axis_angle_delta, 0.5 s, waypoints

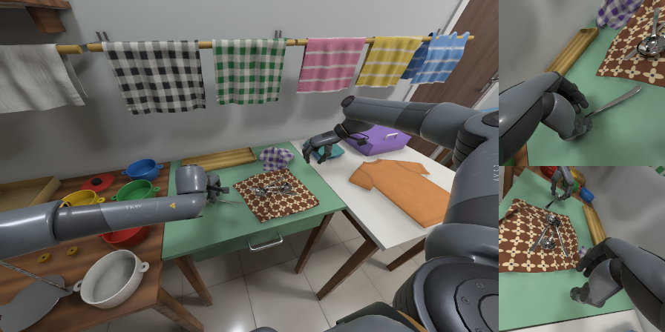R 585 -452 879, 2 6 -100, 48 87 7, 30, tips 16 24 124, 26 70 125, 6 70 124, -13 40 67. L 570 -23 814, 0 0 -100, -94 33 0, 19, tips 17 -29 123, 25 -64 124, 6 -65 124, -13 -40 67. Base. Head -17 40. Camera 131 -25 1317, 73 -23 -64, -30 -95 0

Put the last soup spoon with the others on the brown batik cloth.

right gripper: 3.0; thumb: 0.0 0.0 0.0; index: 0.0 0.0 0.0; middle: 0.0 0.0 0.0; ring: 0.0 0.0 0.0
left position: 0.0 0.3 -1.6; rotation: -0.27 -0.77 0.58 0.1; gripper: 1.9; thumb: 0.0 0.0 0.1; index: 0.0 0.0 0.0; middle: 0.0 0.0 0.0; ring: 0.0 0.0 0.0
base: 0.0 0.0 0.0
